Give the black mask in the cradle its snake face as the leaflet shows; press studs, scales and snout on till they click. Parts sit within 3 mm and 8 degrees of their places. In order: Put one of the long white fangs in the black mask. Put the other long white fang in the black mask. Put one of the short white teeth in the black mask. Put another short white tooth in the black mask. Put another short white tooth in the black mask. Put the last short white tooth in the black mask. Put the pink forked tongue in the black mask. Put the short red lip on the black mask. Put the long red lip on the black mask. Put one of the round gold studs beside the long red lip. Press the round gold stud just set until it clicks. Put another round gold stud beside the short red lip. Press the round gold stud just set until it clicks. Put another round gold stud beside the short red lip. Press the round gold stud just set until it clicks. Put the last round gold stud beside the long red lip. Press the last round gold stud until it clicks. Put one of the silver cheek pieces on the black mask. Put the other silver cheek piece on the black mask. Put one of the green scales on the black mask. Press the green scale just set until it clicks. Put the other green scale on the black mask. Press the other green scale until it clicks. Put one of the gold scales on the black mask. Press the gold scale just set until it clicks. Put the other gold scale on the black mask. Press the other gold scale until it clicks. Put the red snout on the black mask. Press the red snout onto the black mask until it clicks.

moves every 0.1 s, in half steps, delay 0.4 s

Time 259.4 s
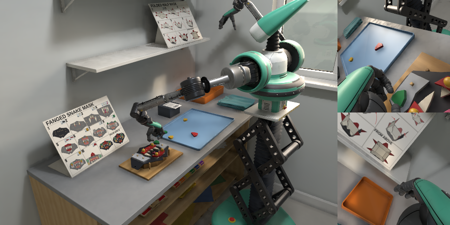C523 R604562766500600500421500562096t515488623i521606624m504606625r487607622l472604602e676575732 L481687589497600495418495443010t518471607i518435608m506457574r490460566l479461560e527600552

L502502499500510500500t500496500i500505500
L502504500499508498500t500496500i501505500e497496514
L502506500t500497499i501505499
L500506500500502500500t500497499
L500512498t500497500
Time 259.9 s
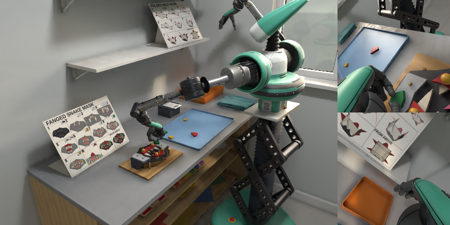C523 R604562766500600500421500562096t515488623i521606624m504606625r487607622l472604602e676575732 L482688589496600496413495450003t518468607i518443608m506457574r490460566l479461560e527601554

L500514498t500497500
L500520498t500496500
L499524498
Lt500497501
L499522498
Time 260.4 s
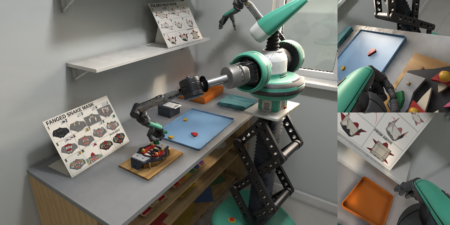C523 R604562766500600500421500562096t515488623i521606624m504606625r487607622l472604602e676575732 L482689590497600496411495454000t518463606i520449606m506457574r490460566l479461560e526601556

hold
hold
L499494498t500507502i498488503
L500466500t500514503i497480503
L502442519500494500500t499518501i496476501
L509434541502488500500t499511500i498488499
